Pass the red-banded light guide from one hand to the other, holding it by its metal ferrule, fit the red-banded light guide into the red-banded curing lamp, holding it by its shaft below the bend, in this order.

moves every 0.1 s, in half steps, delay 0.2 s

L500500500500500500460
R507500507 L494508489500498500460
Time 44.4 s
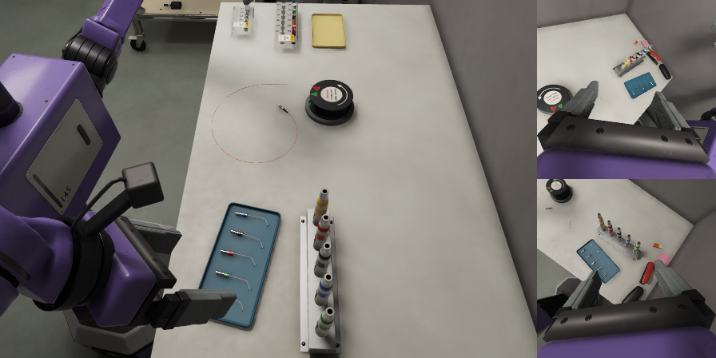C556 R479601288551582526565483426094e380599262 L502605424528563427423470444094e427621495

R518502516e520504502 L485524469501496499467
R528506529e531502504 L472542444503494500500
R538508535 L465556426504492498500e498526511
R546510542 L457564414506490500500e500522508
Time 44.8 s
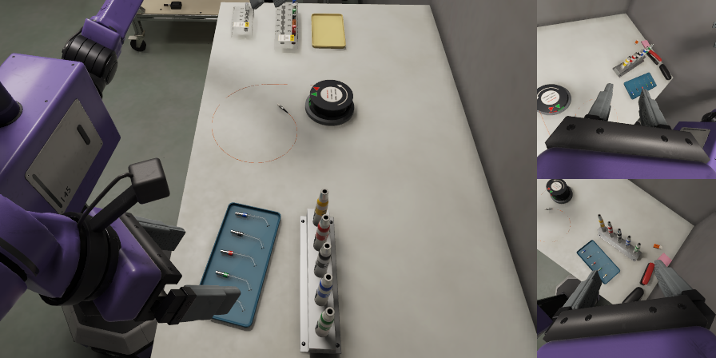C556 R482601291551582526565483426094e383599263 L500609420530563428424470442046e426623496

R550512549 L454568408506490500500e503518506
R553516555 L452570407506488500500
R556518557501498499500 L454572406504488498500
R555522559507492498500 L454574406506488497500
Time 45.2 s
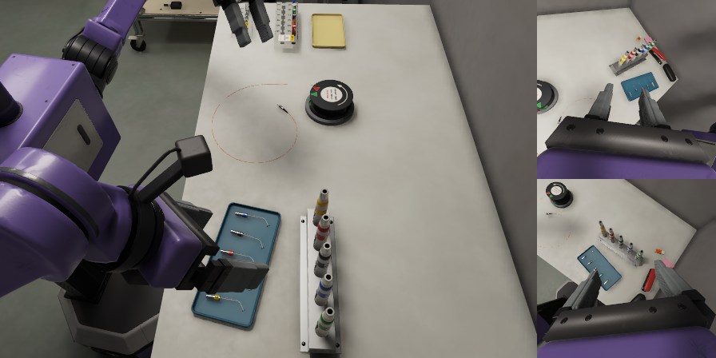C556 R490603299551582526565483426094e390598267 L493620405534565433428473437046e426626497

R553524560511486497500 L455574404507488498500
R549528559515480495500 L457576405507488498500
R548530558518478495500 L457576405507486498500
R543532556520478496500 L458576407507486498500
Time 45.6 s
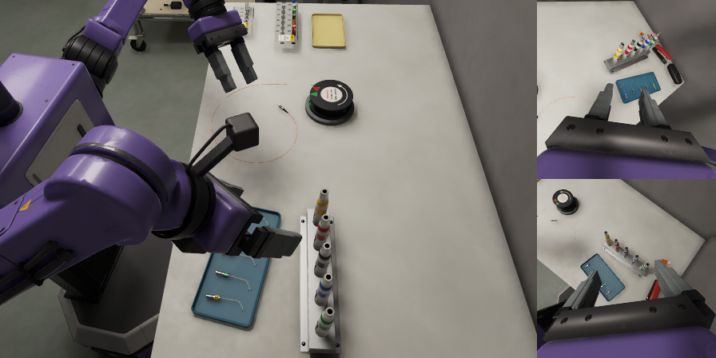C556 R499607309550580533569486429094e399599270 L485633388540568438433476430046e429622494

R539534555520478496500 L458578407507484498500
R533536552518478495500 L461580410507484498500
R530540550518478495500 L462580408507484498500
R526542546518478495500 L464580409507482498500
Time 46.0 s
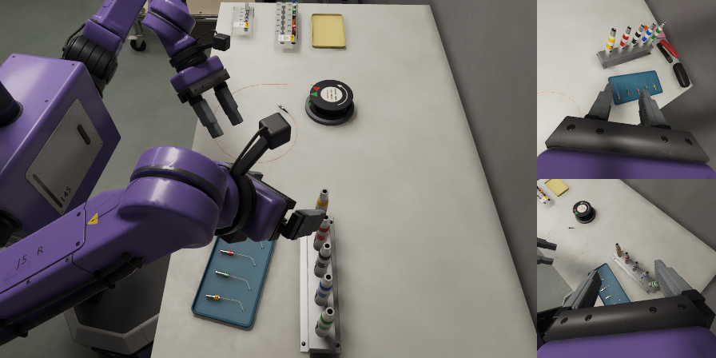C556 R507614320545574550579492439094e406604271 L477648370547570446440481422046e435611484

R522546544518478495500 L467584409508480497500
R517548540518478495500 L471586411511478497500
R511550538517478497500 L475588412511478497500
R508548532517480497500 L481590414511474497500
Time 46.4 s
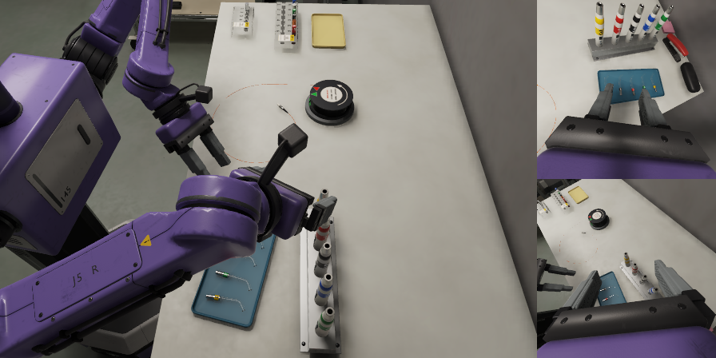C556 R510621327540568561585496448094e412610270 L472661356553572455448485416046e442599462

R505546530515482498500 L487594420513472495500
R502540524514484497500 L497590432514470497500
R499534518513486498500 L506580449515470495500
R498526514510490498500 L513562466513474495500
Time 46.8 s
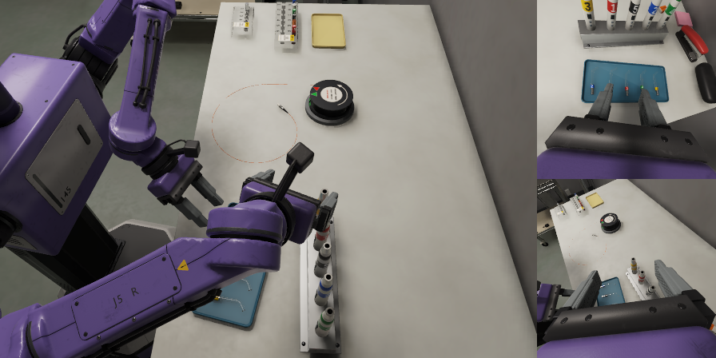C556 R512629332534561571591499458094e416617268 L470677343560574469462493408046e447596433

R498522511506492500500 L516544482510480495500
R498514509 L512526492506486497500
R500506506501498499500
R500502503
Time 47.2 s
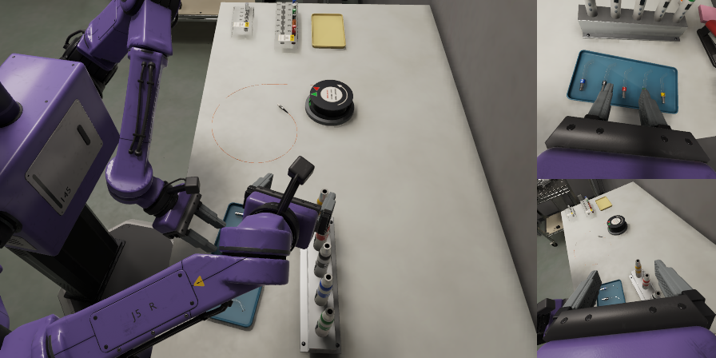C556 R511633334530558576593500463094e417620267 L472686338565574482474499403046e447599417

hold
hold
L514514497500500500480
L528530493
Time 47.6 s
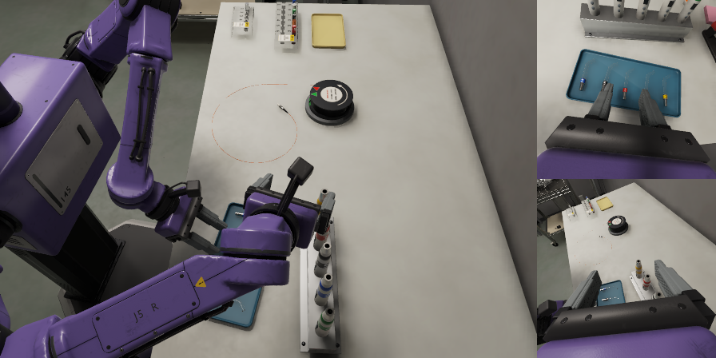C556 R511634334530557576593500463094e417621267 L472686338565574484476500403046e446599416

L535546492500498500500
L532550492
L522548493500498500500e510524477
L515542495
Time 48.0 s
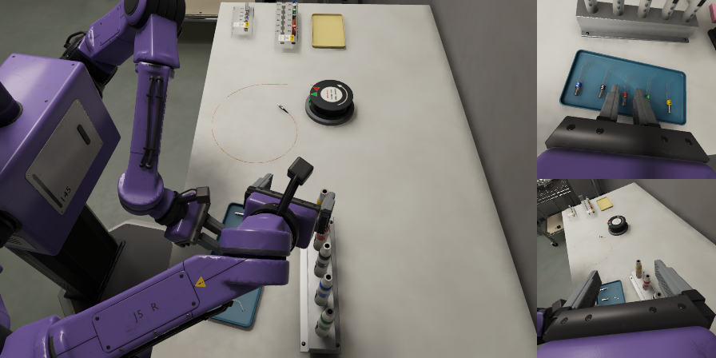C556 R511634334530557576593500463094e417621267 L477693337565574484477500403026e449604414

L508532497
L504524498
L503512500
L500506500
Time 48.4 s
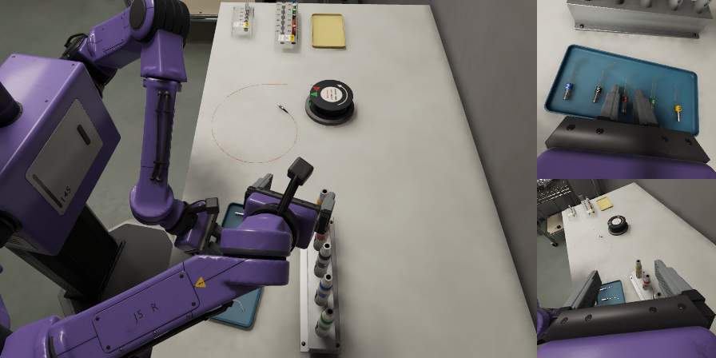C556 R511634334530557576593500463094e417621267 L480699336565574485477500403026e450607410

hold
hold
L500500500500500500481
hold
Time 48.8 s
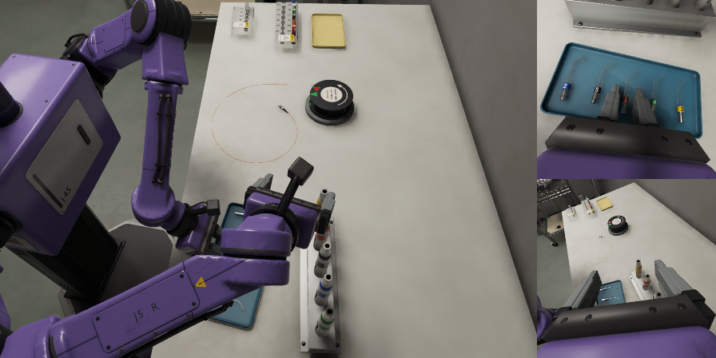C556 R511634334530557576593500463094e417621267 L480700336565574485477500403026e451607410

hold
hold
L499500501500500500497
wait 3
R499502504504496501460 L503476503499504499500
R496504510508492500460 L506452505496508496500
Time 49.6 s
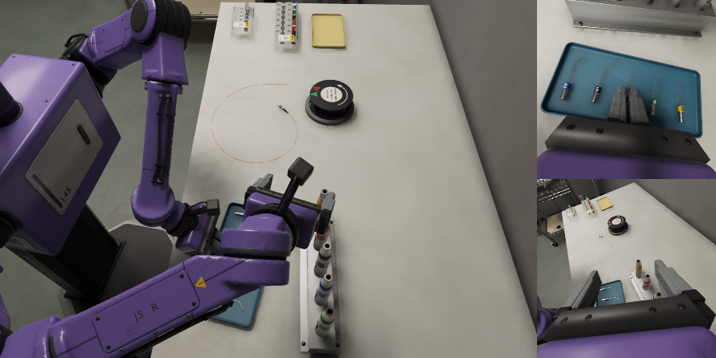C556 R511634334530557576593500463094e417621267 L479700336565574485477500403009e451607410

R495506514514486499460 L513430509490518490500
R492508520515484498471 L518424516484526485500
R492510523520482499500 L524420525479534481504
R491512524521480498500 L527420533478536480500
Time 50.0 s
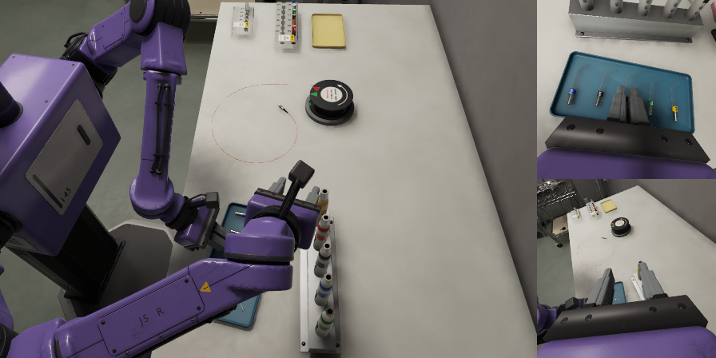C556 R511634336526553580595501468031e418624267 L481692337567571478471498404010e450602419

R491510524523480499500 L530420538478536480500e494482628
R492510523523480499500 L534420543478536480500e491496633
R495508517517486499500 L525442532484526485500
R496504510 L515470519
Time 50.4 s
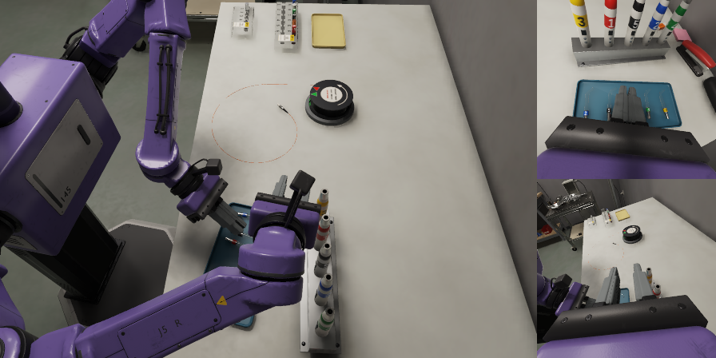C556 R509636340517543589598504479026e421630268 L486678343567559455451490414004e449599440

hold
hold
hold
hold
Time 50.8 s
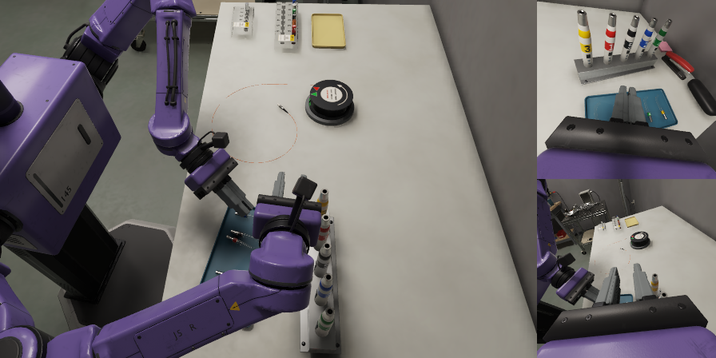C556 R509637341513537592599505484026e422632268 L488672346566553446443489419004e449600447

L499504501501500501526
L491520498506496505500
L480542492513492509500
L470566488522488515500
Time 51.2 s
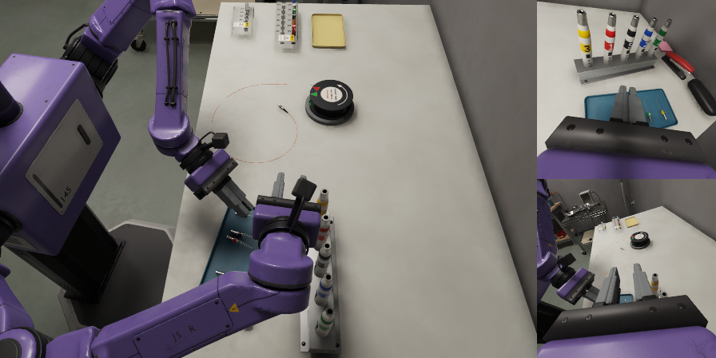C556 R509637342513537592599505484026e422632268 L488673346566553446443489419029e449600446

L464580486526486519500
L464580486526486519500
L466574487522486518500
L473556491518490513500
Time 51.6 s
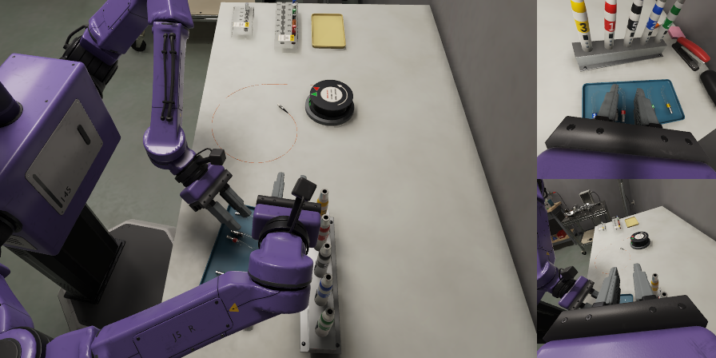C556 R509637341513537592599505484026e422631268 L483684344564565458449494414030e450600433

L480542495513492509500
L489522498507496507500
Le495498487
hold
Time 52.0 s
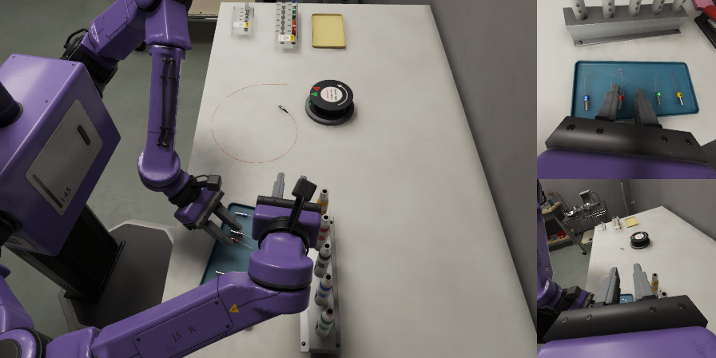C556 R509637341513537592599505484026e422631268 L479694342560574470455500410030e451602425

hold
hold
L517502491
L533506482501500499500
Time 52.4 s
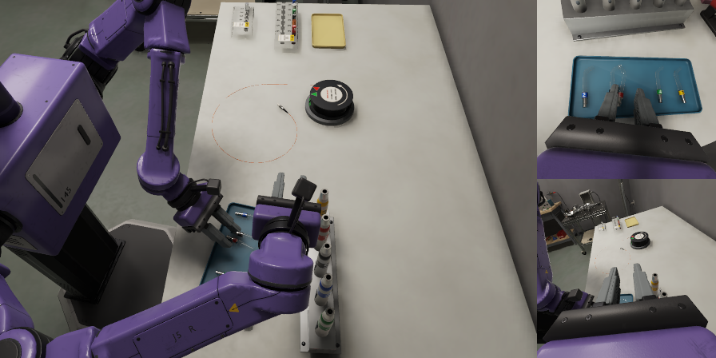C556 R509637341513537592599505484026e422632268 L478694342560574470456499410030e450601425

L539516479
L533526482
L519528488
L508524494
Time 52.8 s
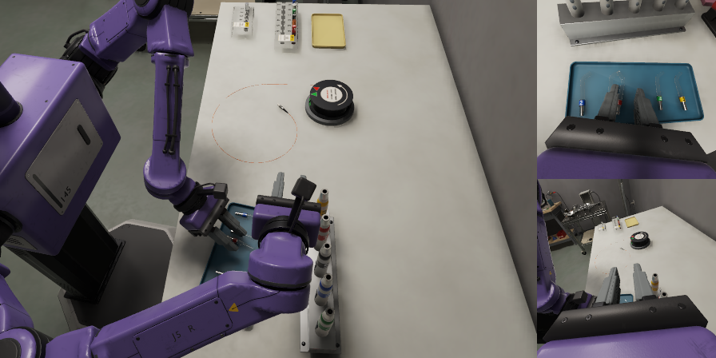C556 R509637341513537592599505484026e422632268 L483696340560574470456500410030e452604422

L497514500
L489508503
L487502499
L488500495
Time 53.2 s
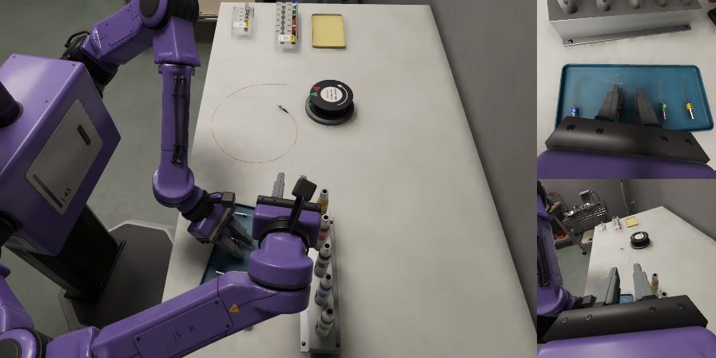C556 R509637341513537592599505484026e422632268 L485700339560574470456500410030e453606420

L491498492
L494500492
L495500493
hold
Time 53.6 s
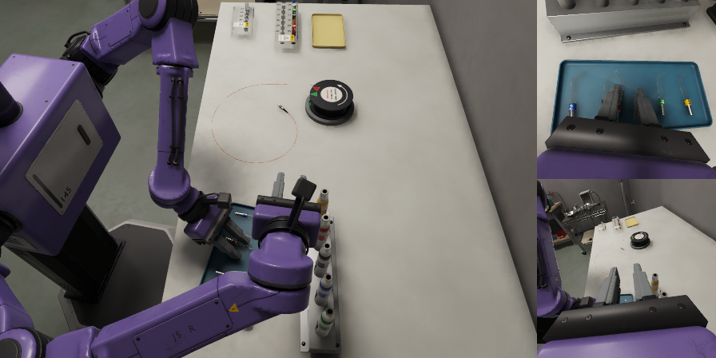C556 R509637341513537592599505484026e422632268 L483700338560574470456500410030e453606419

hold
hold
hold
L502500510500500500490
L501500520
